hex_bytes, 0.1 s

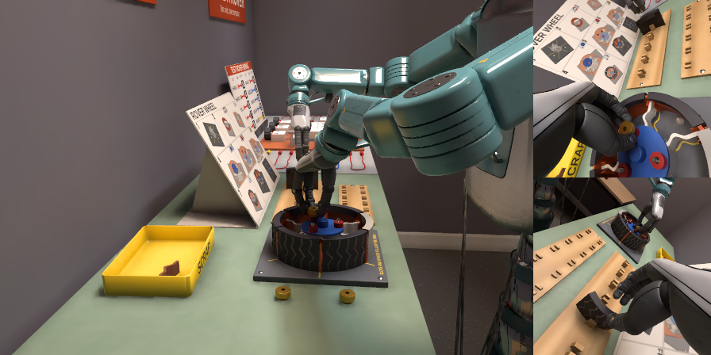R 92 294 1244, 0 100 0, -14 0 -99, 24, tips 15 27 125, 24 66 125, 7 66 125. L 87 310 859, 0 100 -2, 60 -1 -80, 17, tips 15 -31 124, 24 -63 125, 6 -63 125. Base. Camera 387, -1 27 96, 100 2 0

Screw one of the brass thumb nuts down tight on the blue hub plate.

800800800800800800C108008008008008008008008008007FD8057F58117F19D9FA6800800800800800800800800800800800800
